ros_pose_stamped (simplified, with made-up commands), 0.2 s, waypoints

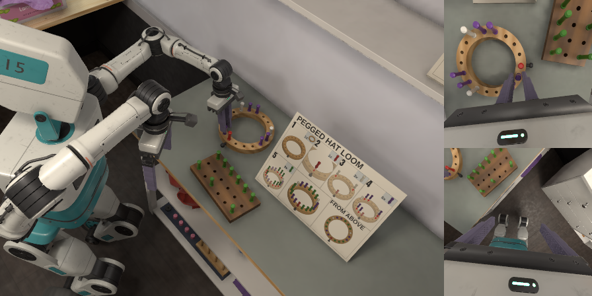R 372 -25 316, 0 0 -100, 0 -100 0, 128. L 501 373 68, 16 -7 -98, -45 -89 -1, 22. Base. Camera 590 -592 1178, -6 61 -79, 98 19 8
right_pose: {position: {x: 0.3719, y: -0.0246, z: 0.3161}, orientation: {x: 1.000, y: 0.000, z: 0.000, w: 0.000}}
right_gripper: {position: 0.1280}
left_pose: {position: {x: 0.5012, y: 0.3733, z: 0.0679}, orientation: {x: 0.969, y: -0.232, z: 0.086, w: 0.014}}
left_gripper: {position: 0.0224}
base: {forward: 0.0000, left: 0.0000, turn_left: 0.000}

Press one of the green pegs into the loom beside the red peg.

right_pose: {position: {x: 0.3717, y: -0.0249, z: 0.3162}, orientation: {x: 1.000, y: 0.000, z: 0.000, w: 0.000}}
left_pose: {position: {x: 0.5005, y: 0.3593, z: 0.0979}, orientation: {x: 0.973, y: -0.215, z: 0.086, w: 0.013}}
base: {forward: -0.0001, left: 0.0000, turn_left: 0.000}
